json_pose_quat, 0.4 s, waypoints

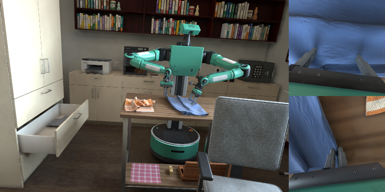R 400 -200 488, 1 0 -100, 1 -100 0, 9. L 469 22 457, 1 -38 -92, -100 -2 0, 109. Base. Camera 2075 -377 909, -97 -1 -26, -3 100 6
{"right": {"position": [0.400, -0.200, 0.488], "rotation": [0.000, -1.000, -0.005, -0.004], "gripper": 0.009}, "left": {"position": [0.469, 0.022, 0.457], "rotation": [0.135, 0.699, -0.688, 0.140], "gripper": 0.109}, "base": [0.000, 0.000, 0.000]}

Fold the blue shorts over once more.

{"right": {"position": [0.400, -0.219, 0.475], "rotation": [-0.001, -1.000, -0.005, -0.003], "gripper": 0.007}, "left": {"position": [0.468, 0.022, 0.454], "rotation": [0.136, 0.699, -0.688, 0.139]}}
